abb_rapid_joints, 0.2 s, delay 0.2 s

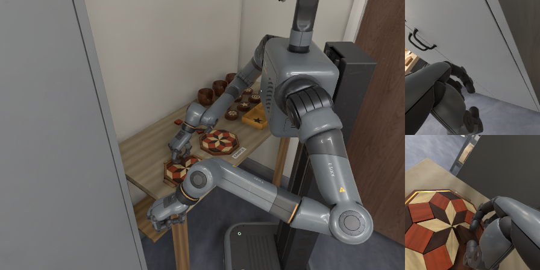R joints 12 46 -54 119 20 -51 26, 447 -73 37, 0 0 -100, 76 66 0, 8, tips 17 28 108, 25 62 109, 6 45 63, -14 43 56. L joints -21 53 0 135 26 -70 42, 446 364 172, 0 1 -100, -98 -18 -1, 13, tips 17 -26 108, 26 -67 109, 6 -44 74, -13 -40 67. Torso joints 752. Base. Camera 331 872 868, 2 -80 -59, -100 -1 -1
T_ROB_R: MoveAbsJ [11.9,46.0,-54.2,118.6,19.7,-51.1,25.8], vmax, fine, tool0;
T_ROB_R: g_MoveTo 8.5;
T_ROB_R: Set_thumb [17.0,28.4,107.7];
T_ROB_R: Set_index [25.3,61.9,109.0];
T_ROB_R: Set_middle [5.6,44.8,63.4];
T_ROB_R: Set_ring [-13.6,42.7,56.0];
T_ROB_L: MoveAbsJ [-21.0,53.4,0.2,135.0,26.2,-69.9,41.8], vmax, fine, tool0;
T_ROB_L: g_MoveTo 12.9;
T_ROB_L: Set_thumb [17.3,-26.0,107.7];
T_ROB_L: Set_index [25.8,-67.0,109.2];
T_ROB_L: Set_middle [5.6,-43.8,74.5];
T_ROB_L: Set_ring [-13.1,-40.0,66.6];
Set_torso [752.3];
Set_base [0.0,0.0,0.0];

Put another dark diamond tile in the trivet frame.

T_ROB_R: MoveAbsJ [11.3,46.1,-53.9,118.2,19.9,-50.2,26.0], vmax, fine, tool0;
T_ROB_R: g_MoveTo 0.0;
T_ROB_R: Set_thumb [18.1,36.3,104.7];
T_ROB_R: Set_index [24.4,54.5,105.4];
T_ROB_R: Set_middle [5.6,44.9,63.4];
T_ROB_R: Set_ring [-13.5,42.8,55.9];
T_ROB_L: g_MoveTo 13.0;
T_ROB_L: Set_thumb [17.2,-26.1,107.7];
T_ROB_L: Set_index [25.3,-67.1,109.2];
T_ROB_L: Set_middle [5.6,-43.8,74.6];
T_ROB_L: Set_ring [-13.1,-40.0,66.7];
